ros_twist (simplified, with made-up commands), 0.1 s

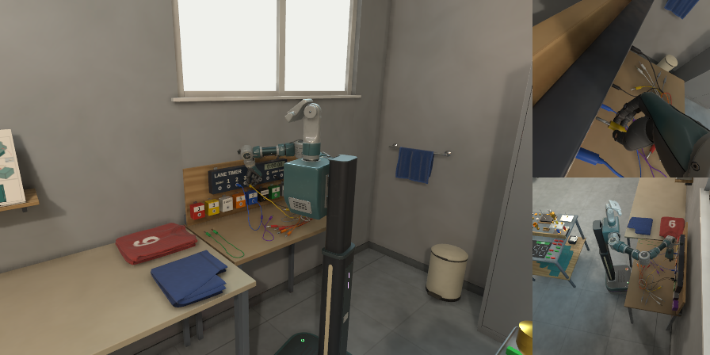R 614 -256 1006, 26 19 -95, -28 -92 -26, 9, tips 14 34 124, 24 57 126, 6 59 125, -10 43 56, -22 42 51. Base. Camera -601 1145 1556, 59 -76 -26, -79 -61 0

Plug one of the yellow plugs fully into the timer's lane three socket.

twist: {linear: {x: 0.013, y: -0.012, z: 0.002}, angular: {x: 0.00, y: 0.00, z: 0.00}}
gripper: {position: 0.000}
thumb: {thumb_x: 0.000, thumb_y: 0.000, thumb_z: 0.000}
index: {index_x: 0.000, index_y: 0.000, index_z: 0.000}
middle: {middle_x: 0.000, middle_y: 0.000, middle_z: 0.000}
ring: {ring_x: 0.000, ring_y: 0.000, ring_z: 0.000}
little: {little_x: 0.000, little_y: 0.000, little_z: 0.000}
cmd_vel: {linear: {x: 0.000, y: 0.000}, angular: {z: 0.00}}
